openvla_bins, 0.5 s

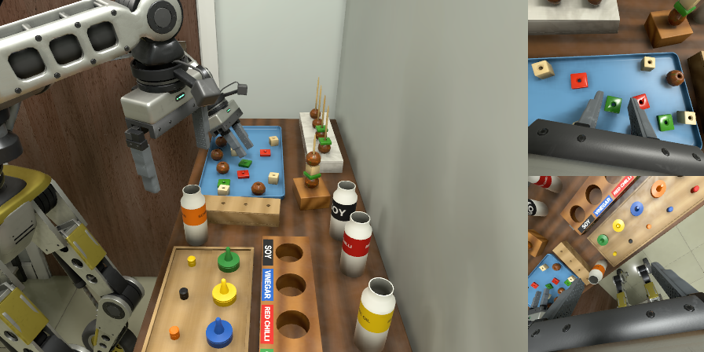R -125 -23 582, 3 80 60, -47 54 -69, 110. L -51 -73 1051, 54 79 28, -32 50 -80, 41. Base. Camera 551, 0 -85 -53

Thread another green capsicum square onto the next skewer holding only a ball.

128 128 128 128 128 128 255 128 148 141 128 130 129 95 128 128 128
